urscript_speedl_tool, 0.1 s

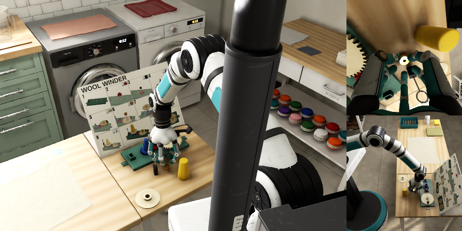R -32 912 953, 5 98 -19, -74 -9 -66, 37, tips 0 -26 147, 25 -8 146, 15 22 146, -16 22 147, -25 -8 147. Base. Camera 960, 0 59 81, 100 0 0

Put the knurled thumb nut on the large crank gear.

speedl(in_tool([0.000, -0.002, 0.071, 0.00, 0.00, 0.00]), a=5)
rq_move(195)
set_thumb([0.000, 0.000, 0.000])
set_index([0.000, 0.000, 0.000])
set_middle([0.000, 0.000, 0.000])
set_ring([0.000, 0.000, 0.000])
set_little([0.000, 0.000, 0.000])
set_base([0.000, 0.000, 0.00])
